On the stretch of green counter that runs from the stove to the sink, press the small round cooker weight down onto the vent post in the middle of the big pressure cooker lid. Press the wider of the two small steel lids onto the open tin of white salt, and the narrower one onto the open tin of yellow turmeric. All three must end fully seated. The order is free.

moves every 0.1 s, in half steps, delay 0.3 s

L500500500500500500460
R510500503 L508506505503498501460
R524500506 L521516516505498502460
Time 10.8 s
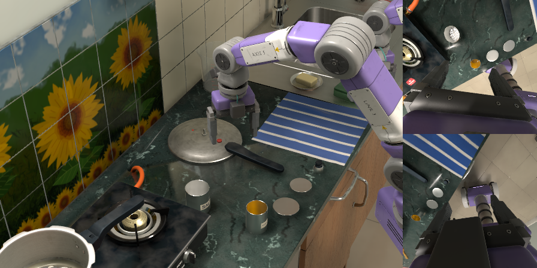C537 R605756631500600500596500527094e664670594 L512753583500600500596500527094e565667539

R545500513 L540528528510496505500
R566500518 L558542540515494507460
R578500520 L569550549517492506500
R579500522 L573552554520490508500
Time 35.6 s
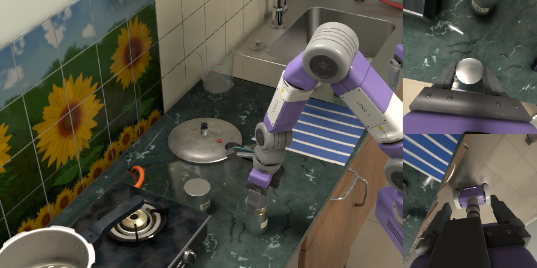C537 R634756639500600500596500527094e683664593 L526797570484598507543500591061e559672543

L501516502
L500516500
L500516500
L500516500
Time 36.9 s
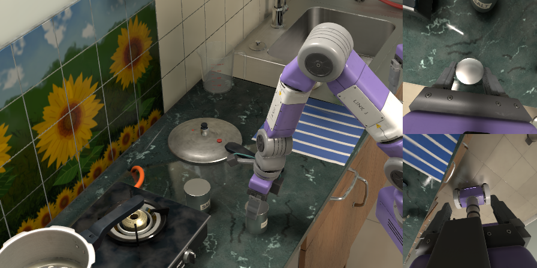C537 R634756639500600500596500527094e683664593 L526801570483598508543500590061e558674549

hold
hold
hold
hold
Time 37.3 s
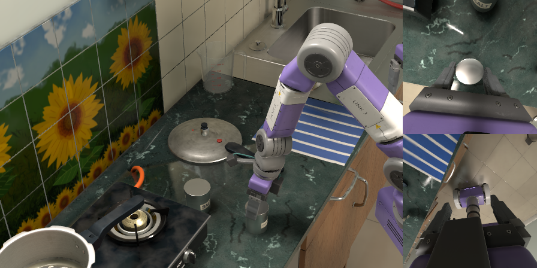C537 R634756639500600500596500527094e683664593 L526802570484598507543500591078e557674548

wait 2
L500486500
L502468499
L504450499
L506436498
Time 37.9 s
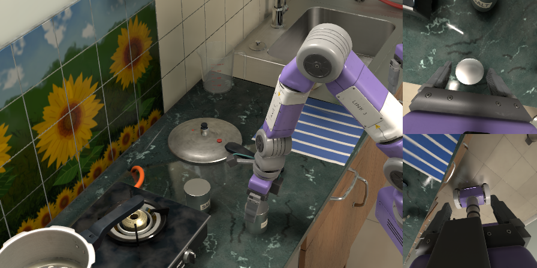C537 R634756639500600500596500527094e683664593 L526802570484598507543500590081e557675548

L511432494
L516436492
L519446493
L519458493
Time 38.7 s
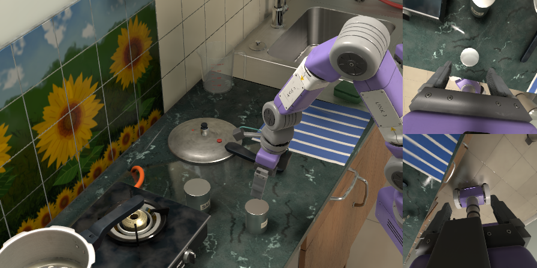C537 R634756639500600500596500527094e683664593 L530778568484598508543500590081e573662530

hold
hold
hold
hold
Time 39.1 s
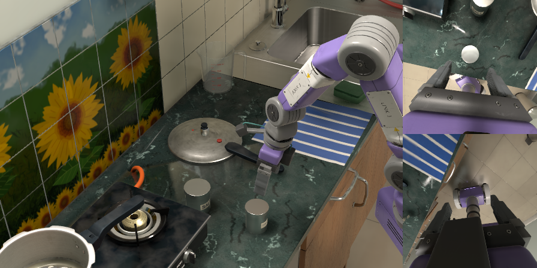C537 R634756639500600500596500527094e683664593 L531776567484598508543500590081e574661529

hold
hold
hold
hold
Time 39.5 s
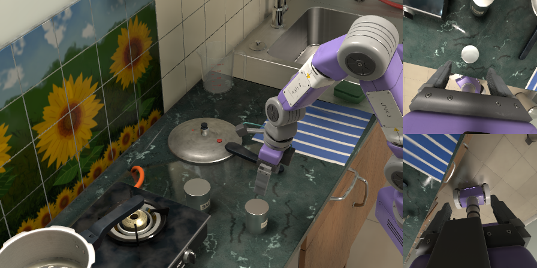C537 R634756639500600500596500527094e683664593 L531777567484598507543500590081e574661529

hold
hold
hold
hold
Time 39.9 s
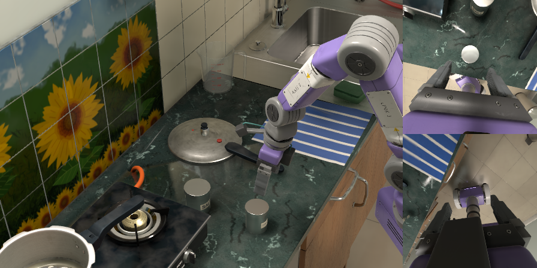C537 R634756639500600500596500527094e683664593 L531777567484598507543500590081e574661529

done
